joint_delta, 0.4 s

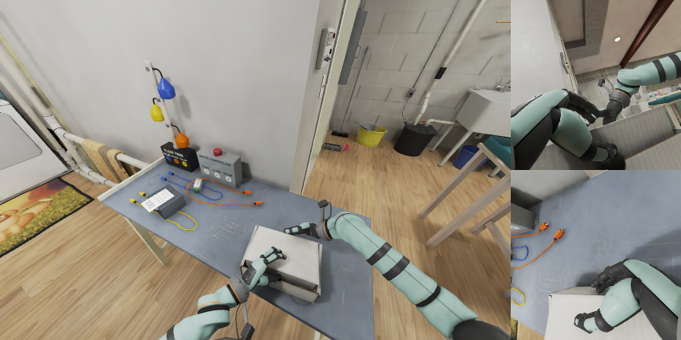R joints 31 36 -35 94 93 -65 113, 470 -61 97, -14 97 -20, 53 -10 -84, 44, tips 12 11 105, 17 67 105, 4 68 106. L joints -4 20 -42 115 10 -2 27, 342 -33 115, 39 -77 -50, -66 15 -74, 44, tips 13 -11 104, 18 -68 106, 3 -68 105. Torso joints 285. Base. Camera 123 9 645, 78 9 -62, 11 -99 -1

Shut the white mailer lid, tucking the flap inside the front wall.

R500500499501501499502499t500500500i500500500m499498499 L500497503512516460516498t493498499i500500500m500499500
